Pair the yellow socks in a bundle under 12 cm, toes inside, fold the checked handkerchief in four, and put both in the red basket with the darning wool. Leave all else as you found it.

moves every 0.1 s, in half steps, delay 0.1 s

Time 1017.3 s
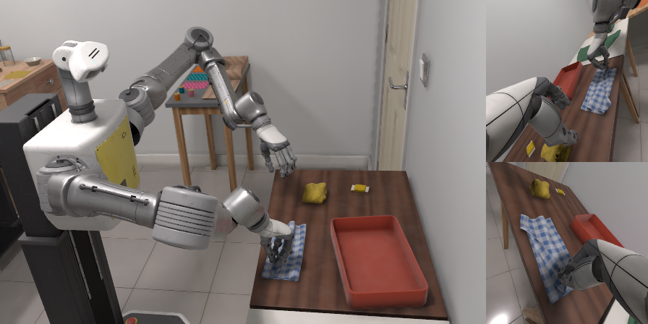C529 R507716504490599495590511542000t518548634i527554636m506551635r489552631e466620420 L515690578511598486442518579055t513484634i524414636m506414635r489413631e452608673

hold
Rt500499500r500503500
Rt500504499i499497499m500500499
Rt500503499i499497499
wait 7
Ri500498499
Rt500502499
hold
hold
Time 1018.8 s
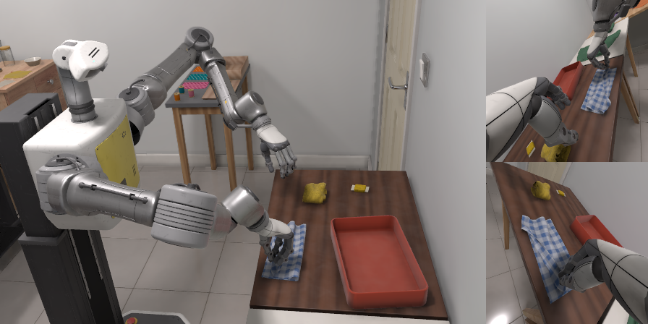C529 R507715504490599496590511542000t518546634i526556636m507554635r489555631e466619420 L516690578511598486442518579055t513484634i524414636m506414635r489413631e452608673

Rt501503499i499497499
hold
R497500499501500497500
R503500501t500498500i500501500m500503501r500503500
R506502506502500495500t499492500i501508501m500508501r500508500
R512504510502502495500t498489500i501509500m500510501r500510500
R515506512504502492500i500508500m500508500
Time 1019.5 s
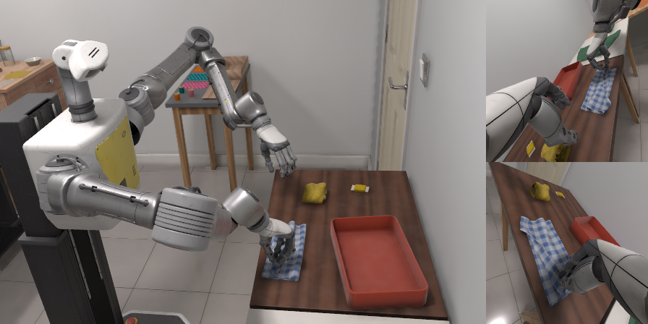C529 R508716505493600497590508542002t517542634i526560636m507559635r489560631e466621420 L515690578511598486442518579055t513484634i524414636m506414635r489413631e452608673

R517504511504502492500i499504499
R515504512504500492500
R515506512504500492500i499500500
R515506512504500492500t500501500
R512504509504502492500i500499500
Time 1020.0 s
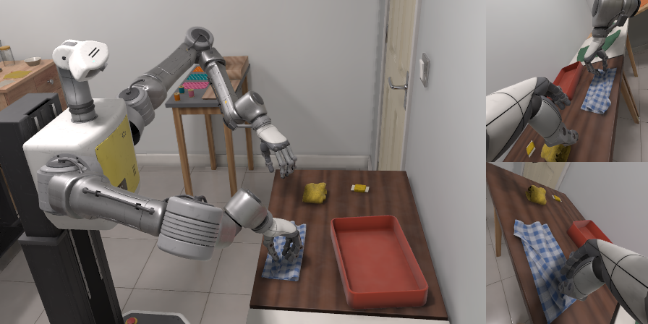C529 R513718509499600499591502542014t516535634i525566636m507565635r489566631e468626421 L515690578511598486442518579055t513484634i524414636m506414635r489413631e452608673

R508502505
R503502503
hold
hold
hold
R497504499
